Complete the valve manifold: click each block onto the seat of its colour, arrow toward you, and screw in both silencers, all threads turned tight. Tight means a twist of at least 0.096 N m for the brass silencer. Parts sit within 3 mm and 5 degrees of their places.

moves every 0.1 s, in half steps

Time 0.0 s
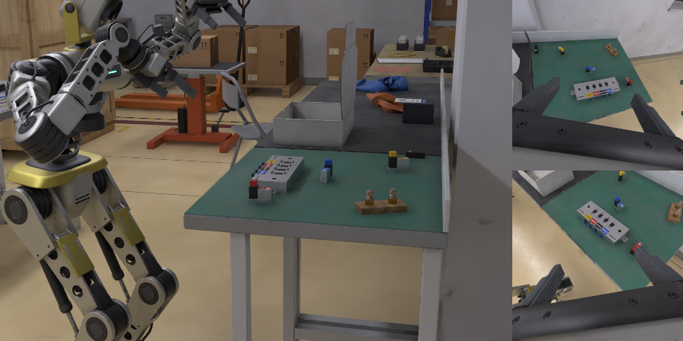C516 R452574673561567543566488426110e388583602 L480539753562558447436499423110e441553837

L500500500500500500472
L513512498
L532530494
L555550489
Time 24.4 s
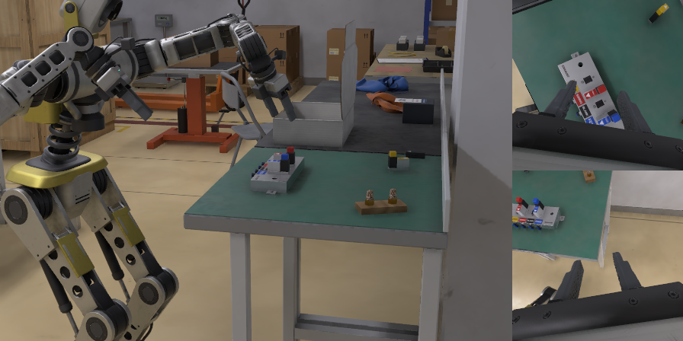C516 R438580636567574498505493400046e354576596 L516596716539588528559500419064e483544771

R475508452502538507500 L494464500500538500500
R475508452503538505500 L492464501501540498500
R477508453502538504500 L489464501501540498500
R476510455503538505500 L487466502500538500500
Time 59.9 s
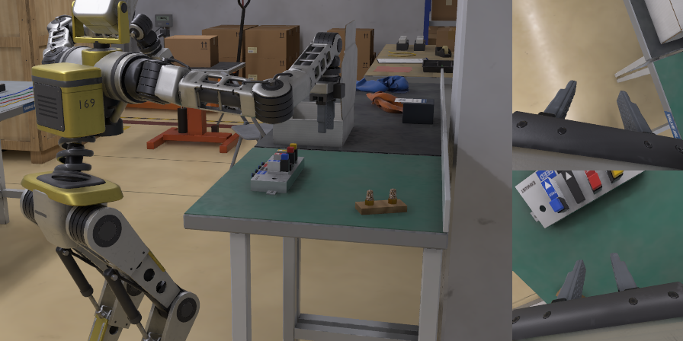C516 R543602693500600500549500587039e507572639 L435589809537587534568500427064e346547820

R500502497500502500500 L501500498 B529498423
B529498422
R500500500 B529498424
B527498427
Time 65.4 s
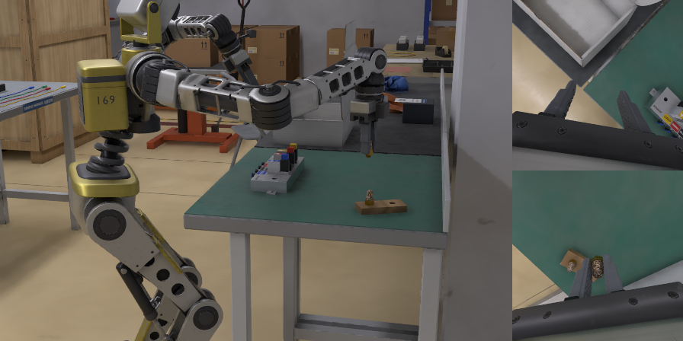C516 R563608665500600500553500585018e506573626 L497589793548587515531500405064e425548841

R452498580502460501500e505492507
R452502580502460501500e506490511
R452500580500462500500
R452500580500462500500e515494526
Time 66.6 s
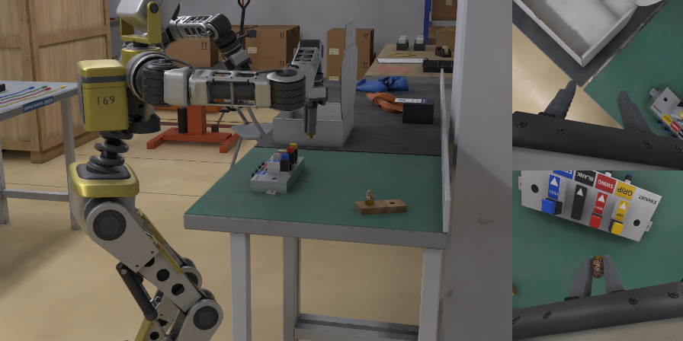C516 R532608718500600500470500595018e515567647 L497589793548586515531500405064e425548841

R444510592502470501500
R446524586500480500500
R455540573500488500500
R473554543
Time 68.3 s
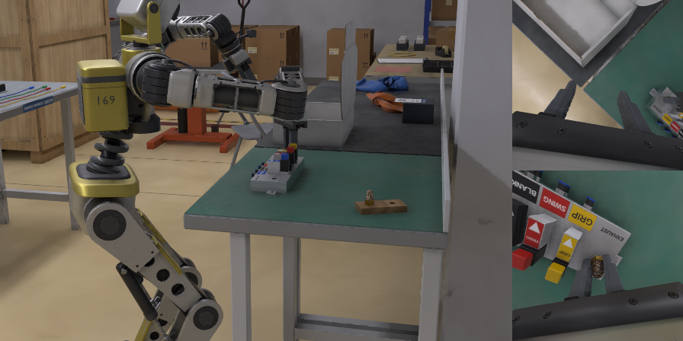C516 R522628735500600500456500590018e516577664 L497589793548586515531500405064e425548841

R500506500500508500500
R501504498500546500500
R501504498500588500500
R501504498500610500500
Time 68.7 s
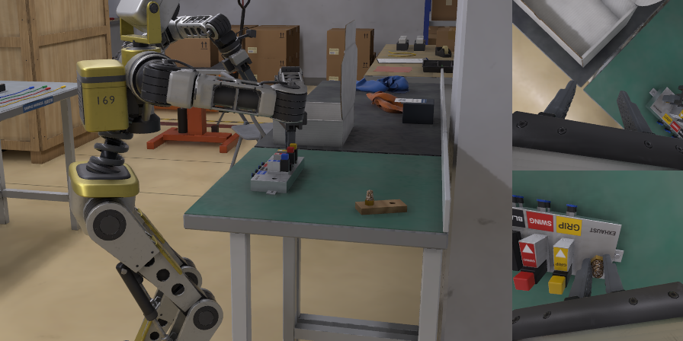C516 R522628735500600500497500600018e516578664 L497589793548586515531500405064e425548841

R501504498500614500500
R501504498498616499500
R501504498498616499500
R501504498500616500500
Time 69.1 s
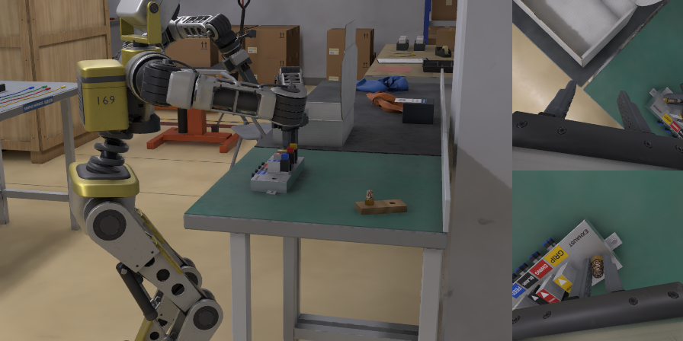C516 R522628736500600500572500569018e516579664 L497589793548586515531500405064e425548841

R500504497500616500500
R500504497498616499500
R500504497498608499500
R500504497500568500500
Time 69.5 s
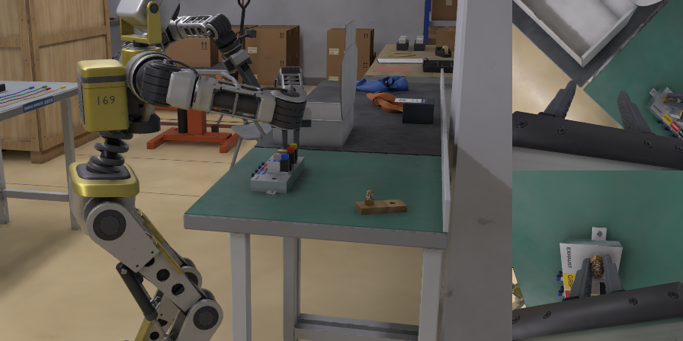C516 R522628736500600500600500498018e515582664 L497589793548586515531500405064e425548841

R500504497500526500500
hold
hold
R500500500
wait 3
R500500500500500500511
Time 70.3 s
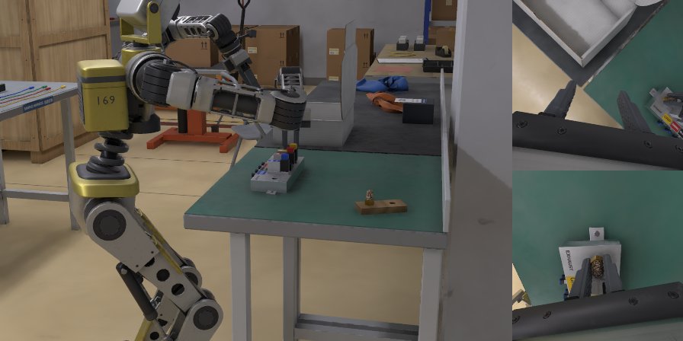C516 R522628736500600500600500493018e515582664 L497589793548586515531500405064e425548841

hold
hold
hold
R500498500
R498482499
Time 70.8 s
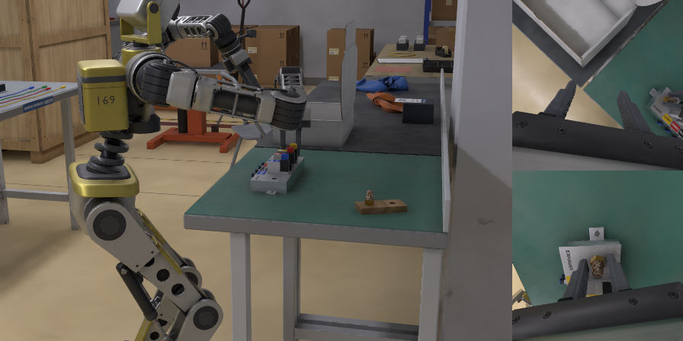C516 R522628736500600500600500493029e515582664 L497589793548586515531500405064e425548841

R498458496
R505436486e507462492
R512424471497500500511e508438475 L501500498500500500466
R526436443497496500500e504442450 L509506481499502502500
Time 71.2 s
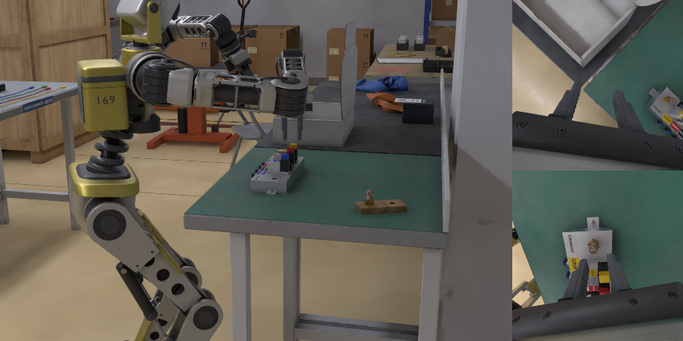C516 R523616732500600500600500493029e516574662 L497589793548586515530500405049e425548841

R536458420500492500500e496454422 L520514459500506503500
R543480405502486501500e490470414 L530520438499514507500
R544492403500480500500 L533524425497524513500
R544496403500474500500 L532520427496530517500
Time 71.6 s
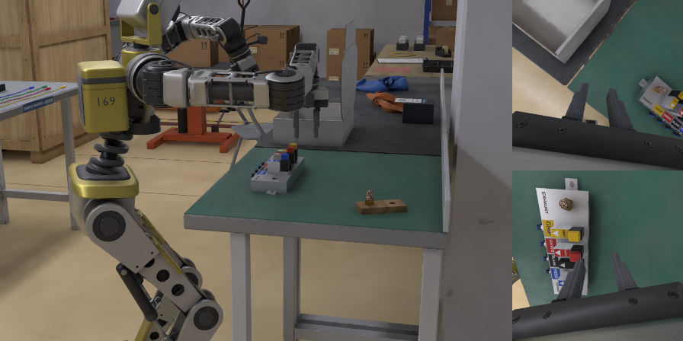C516 R532610711500600500600500506040e514567645 L503593779543590508518500402030e438546836

R543498402499472502500 L528520434497532519500
R544500401499472502500 L526520440497532519500
R546500402500472500500 L524520442499534520500e556496464
R544500401500472500500 L524518442500534518500
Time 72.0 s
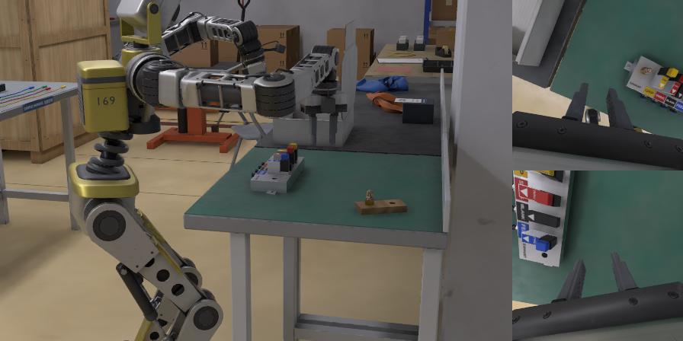C516 R540610692500600500597500524040e508567629 L508597768531595499497500400030e451546829

R543500402498470499500 L524518442503534518500
R544500403498470499500 L524520442503532518500
R544498403499472502500 L524518442504532520500
R544500401499472502500 L525518444505534518500
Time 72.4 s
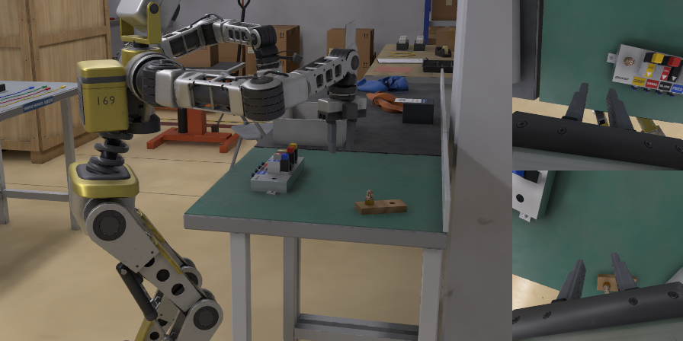C516 R549610671500600500590501544040e501567619 L513601755517598496472500404030e463547817

R543502402500472500500 L525520444505534518500
R543506405498476499500 L526524443507532517500
R541510411498480499500 L528528437508530515500
R536518422500486500500 L528536440506522511500
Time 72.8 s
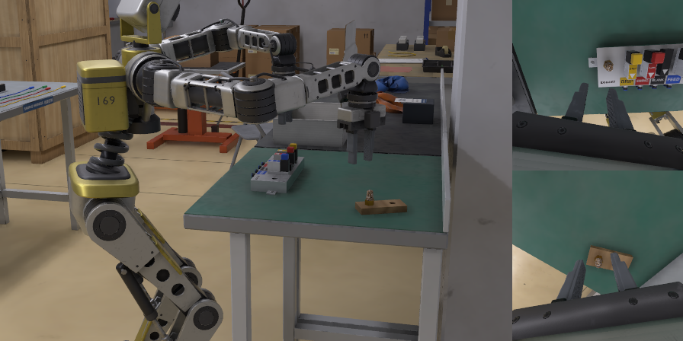C516 R559611649500600499580501560040e497567614 L519607741502600499448500415030e474550802

R528526437500492500500 L525542450503514505500
R518532458 L516542469502506501500
R510532477498498499500 L506540490
R505522491 L501526498
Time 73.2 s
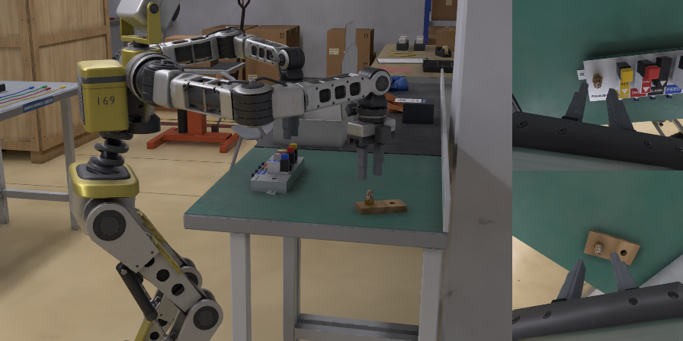C516 R562618640500600499578501562040e496569613 L522616735500600500445500417030e479555793

hold
hold
R499500502
R499502502 L499500502
R500520503 L499514502
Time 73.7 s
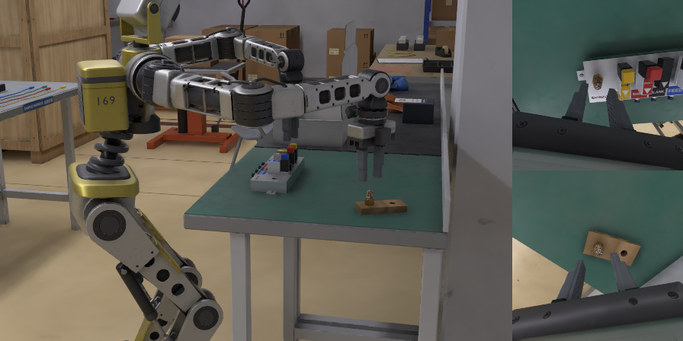C516 R562619641500600499578500562040e496569613 L522616735500600500445500417030e479556793

R502542504502500501500 L500534500499502502500
R502552504 L500544500
R500552503 L500542500
R500542503501500498500 L500532500
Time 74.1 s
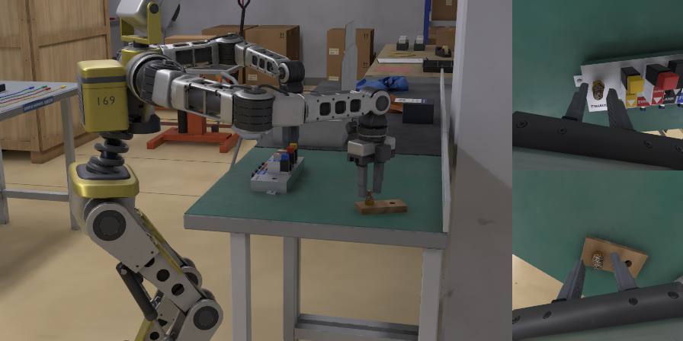C516 R563629641499600500578501562040e496572614 L522625736499600500444499417030e479560793

R502532501 L500526500
R500520500 L500516500
R500512500 L500510500
R500506500 L500506500
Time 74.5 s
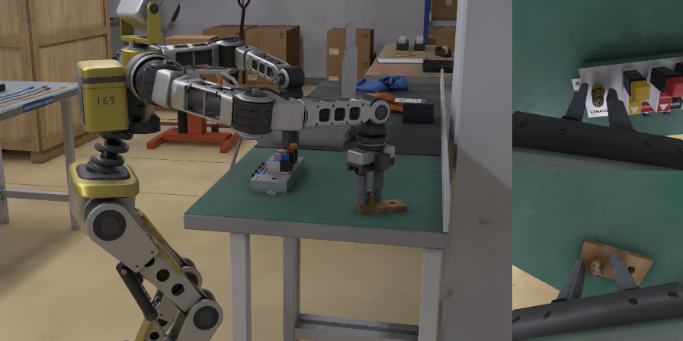C516 R563633641500600500578500562040e496574614 L522628735500600500444499417030e479562793

hold
hold
R500500500500500500460 L500498500500500500470
hold
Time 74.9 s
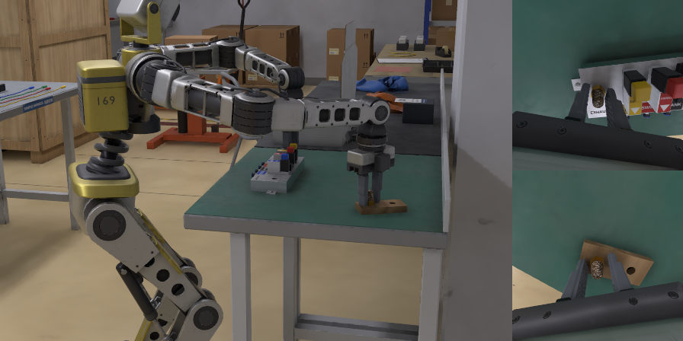C516 R563633641500600500578500562019e496574614 L522628735500600499444499417018e479562793

hold
hold
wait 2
R497472503500498500500e500482497 L500500500500542500500
R492444506500496500500e494476492 L500500500500584500500
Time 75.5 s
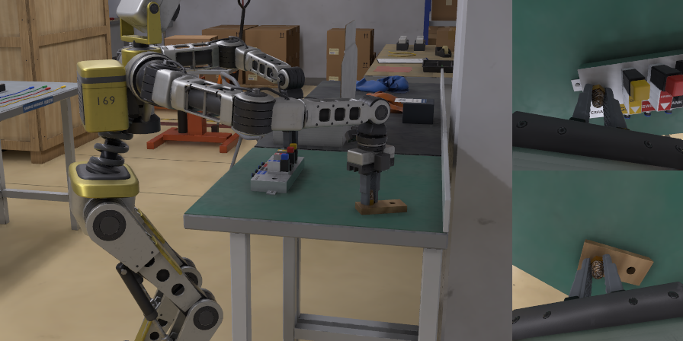C516 R563632642500600500578500563018e496573614 L522628735499600500435499424018e479562793

R477422517500490500500 L500500500500602500500
R460420531500480500500 L500500500500602500500
R445432542500470500500 L500500500498602499500
R435454550499464502500 L500500500500604500500
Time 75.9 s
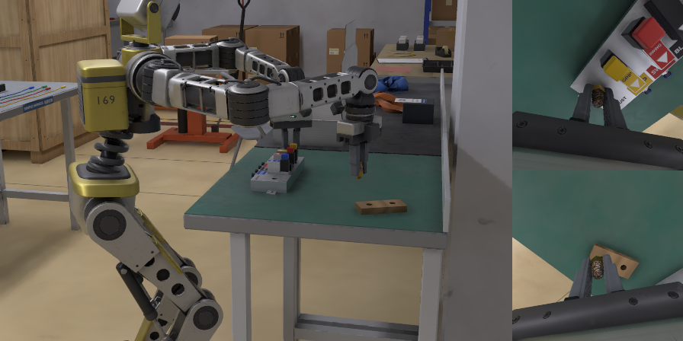C516 R555616648501600500569499573018e493568610 L522628735500600500401500488018e479563793

R431476554499462502500 L500500500500604500500
R431488554500460500500 L500500500498602499500
R431496554502460501500 L500500500500602500500
R430500556500460503500 L500500500500604500500
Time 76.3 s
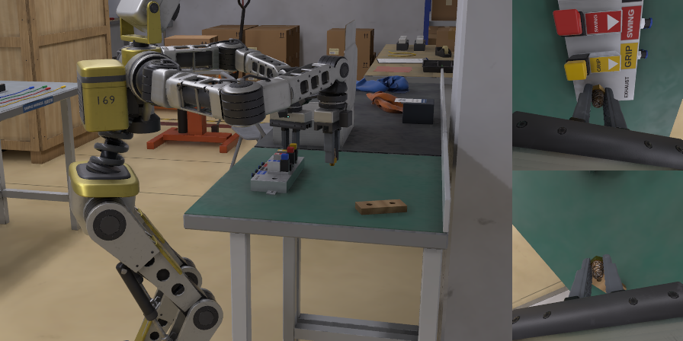C516 R540612659501600500545500589018e491568608 L522628735500600500420500560018e479564793

R430502556500460503500 L500500500498604499500
R429502555502460501500 L500500500500596500500
R430502553500460500500 L500500500500560500500
R431506554500460500500
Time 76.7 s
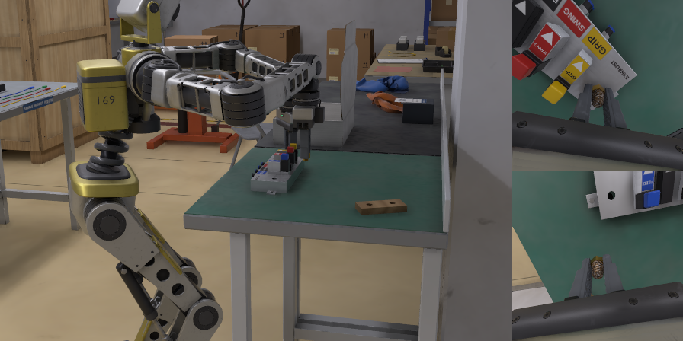C516 R527612670500600500520500598018e491568609 L522629735500600500469500595018e479565793

R430516556502464501500e518500519 L500500500500504500500
R431526554502468501500
R445536545500476500500
R461544532500486500500
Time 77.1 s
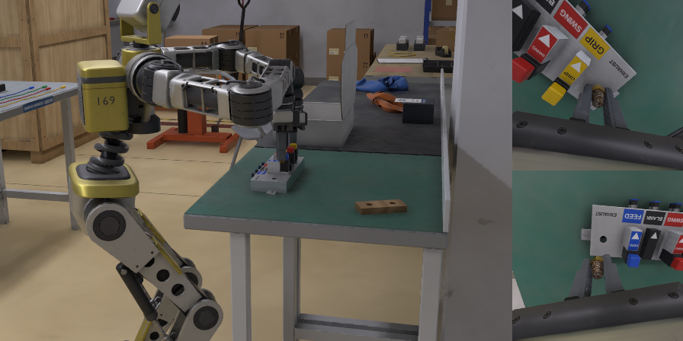C516 R513616682500600500494500600018e495569613 L522629735500600500473500596018e479565793

R477542517502494501500
R489534506
R499518502
hold
